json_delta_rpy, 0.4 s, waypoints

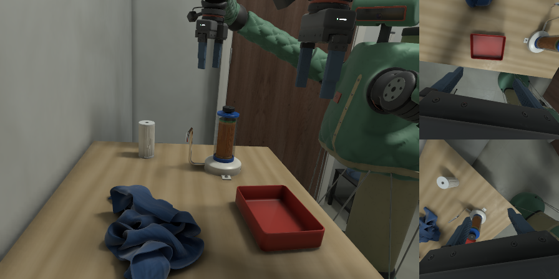R 687 180 275, 0 -1 -100, -51 -86 0, 80. L 515 563 280, 0 0 -100, 0 -100 0, 110. Base. Camera 727 1070 339, -7 -94 -32, -100 4 8

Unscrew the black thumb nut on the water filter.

{"right": {"position": {"x": -52.5, "y": 147.7, "z": -24.2}, "rotation": {"roll": 0.4, "pitch": 0.4, "yaw": -26.2}}, "left": {"position": {"x": 0.0, "y": 0.1, "z": 0.0}, "rotation": {"roll": 0.1, "pitch": -0.1, "yaw": 0.0}}, "base": {"forward": 0.2, "left": 0.2, "turn_left": 0.0}}
